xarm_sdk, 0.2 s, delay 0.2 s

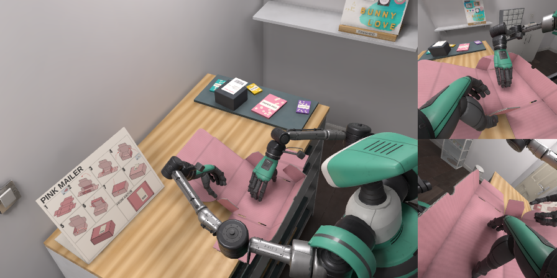R 471 -37 874, 2 2 -100, -4 100 2, 96, tips 15 -11 123, 21 104 125, 5 107 124, -12 107 122, -28 105 102. L 569 133 972, -51 -8 -86, -20 98 3, 50, tips 15 -14 125, 21 -79 125, 4 -79 125, -12 -80 121, -27 -82 109. Base. Camera -125 856 2173, 51 -52 -69, -76 -64 -8
right.set_servo_cartesian([471.3, -36.7, 874.1, 178.8, 1.5, -177.6])
right.set_gripper_position(850)
right.move_thumb(14.7, -11.3, 123.3)
right.move_index(21.0, 103.7, 124.8)
right.move_middle(4.6, 106.5, 123.7)
right.move_ring(-12.5, 106.8, 121.6)
right.move_little(-28.5, 104.7, 102.0)
left.set_servo_cartesian([568.6, 132.6, 972.1, 178.0, -31.0, -167.4])
left.set_gripper_position(443)
left.move_thumb(15.3, -13.8, 124.5)
left.move_index(20.7, -78.5, 125.5)
left.move_middle(4.2, -79.2, 125.4)
left.move_ring(-12.2, -80.2, 121.4)
left.move_little(-27.5, -82.1, 108.8)
base.move(0.0, 0.0, 0.0)

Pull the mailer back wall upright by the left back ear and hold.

right.set_servo_cartesian([471.4, -39.2, 857.9, 180.8, 0.4, -177.5])
right.move_thumb(14.7, -9.8, 124.3)
right.move_index(21.1, 104.8, 124.9)
right.move_middle(4.4, 105.2, 125.8)
right.move_ring(-12.6, 107.1, 121.6)
right.move_little(-28.0, 104.4, 101.8)
left.set_servo_cartesian([553.4, 143.1, 958.9, 188.0, -31.7, -178.0])
left.set_gripper_position(261)
left.move_thumb(15.4, -25.5, 124.5)
left.move_index(20.7, -67.2, 125.5)
left.move_middle(4.2, -67.1, 125.4)
left.move_ring(-12.2, -68.1, 121.4)
left.move_little(-27.4, -69.3, 109.0)
